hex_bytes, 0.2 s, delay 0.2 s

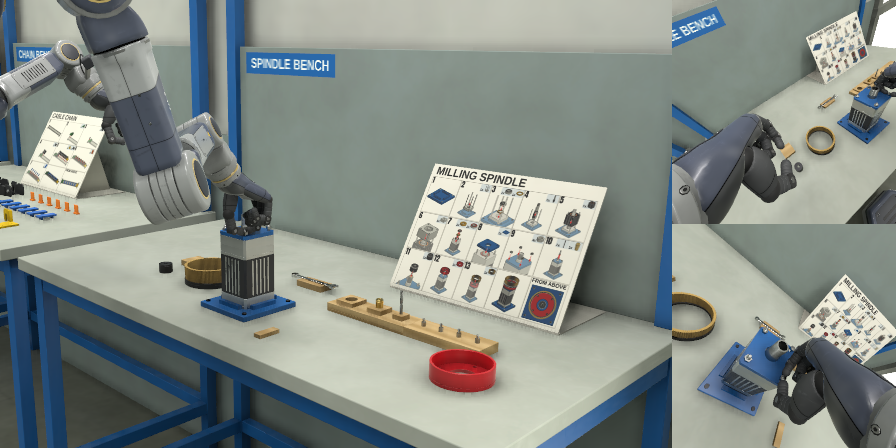R -173 372 1517, 0 100 0, 72 0 70, 0, tips 18 36 106, 18 58 109, 6 43 74, -10 40 66, -22 39 60. L -459 230 1775, 18 94 -29, -86 1 -51, 8, tips 18 -30 106, 18 -64 108, 6 -43 74, -10 -40 66, -21 -39 59. Base. Camera 1382, 0 22 98, 100 -1 0

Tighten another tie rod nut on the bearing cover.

7FC80080E805813846FFF80080280080380380A8018007F18008007EB800800800800800800800800800E90800800800800800800800800800800800800800800800800800800
